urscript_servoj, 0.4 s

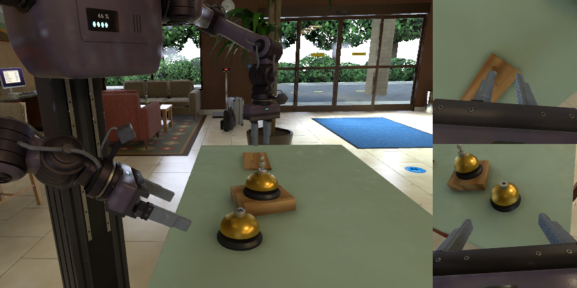R joints 56 63 -125 126 20 -15 -137, 313 -42 93, 42 72 -56, 87 -50 0, 110. L joints 92 116 -119 126 -68 -16 -106, 213 435 101, -1 0 -100, -40 -92 1, 34. Torso joints 865. Base. Camera 694 -385 352, -61 75 -26, 78 63 -2
servoj([0.9854, 1.0949, -2.1802, 2.2077, 0.3483, -0.2541, -2.3906]) # right
rq_move(0) # right
servoj([1.5975, 2.0163, -2.0790, 2.2050, -1.1811, -0.2846, -1.8499]) # left
rq_move(177) # left
set_torso([0.865])
set_base([0.000, 0.000, 0.0000])

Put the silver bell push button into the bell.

servoj([0.9854, 1.0941, -2.1799, 2.2064, 0.3483, -0.2539, -2.3897]) # right
servoj([1.6114, 2.0453, -2.1793, 2.0868, -1.0698, -0.2826, -1.8202]) # left
set_base([0.000, 0.000, 0.0002])
